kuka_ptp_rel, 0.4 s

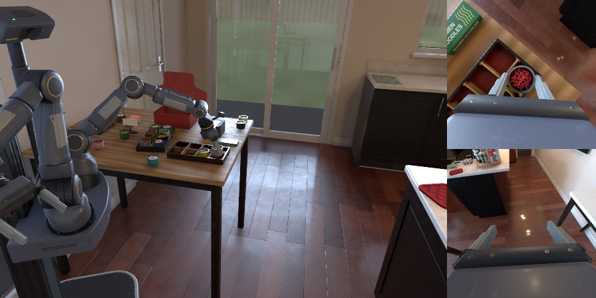R joints 91 -28 -29 120 60 76 72, 93 -512 278, 74 -46 -50, -53 -85 0, 110. L joints -1 49 6 63 -36 51 25, 690 212 78, 38 5 -92, 10 -99 -1, 57. Torso joints 504. Base. Camera 337 -1205 758, 24 87 -43, 97 -26 2

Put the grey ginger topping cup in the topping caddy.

L: PTP_REL {A1 0.59, A2 1.65, A3 -0.63, A4 1.22, A5 -0.47, A6 -2.94, A7 0.28}
L: GRIP(72.6)
